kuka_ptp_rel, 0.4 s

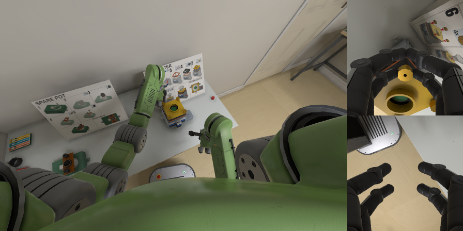R joints -2 -46 30 133 111 158 132, 237 -194 184, 0 0 -100, 95 -32 0, 37, tips 18 -27 146, 18 26 147, -18 26 146, -18 -26 146. L joints -23 12 42 48 134 128 -46, 540 2 160, 0 0 -100, 92 -40 0, 0, tips 18 7 143, 18 -5 142, -18 -17 147, -18 18 147. Torso joints 812. Base. Camera 95 -11 858, 44 -7 -89, -17 -99 0

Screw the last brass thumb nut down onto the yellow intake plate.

R: PTP_REL {A1 -0.02, A2 -0.02, A3 -0.06, A4 0.08, A5 0.03, A6 -0.03, A7 0.05}
R: GRIP(37.3)
L: PTP_REL {A1 -0.86, A2 2.62, A3 2.52, A4 -8.18, A5 2.41, A6 -4.42, A7 -42.91}
L: GRIP(9.8)
L: SET_thumb({thumb_x 0.0, thumb_y 10.0, thumb_z 3.9})
L: SET_index({index_x 0.0, index_y -14.6, index_z 6.4})
L: SET_middle({middle_x 0.0, middle_y -16.0, middle_z 6.6})
L: SET_ring({ring_x 0.0, ring_y 15.6, ring_z 6.8})
